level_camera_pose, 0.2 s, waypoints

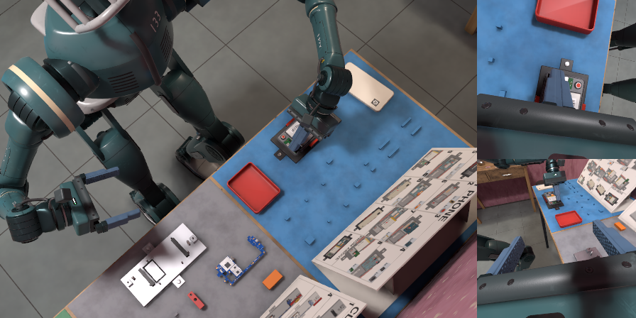R -309 1199 408, 85 32 41, 48 -18 -86, 110. L 68 1359 579, -42 82 -40, -69 0 72, 0. Base. Camera 1400, -5 93 37, 100 5 0
R423800352585532541548482414110 L517840395458582460431500572000 B500500500

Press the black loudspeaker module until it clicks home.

L517842395458582461431499572000
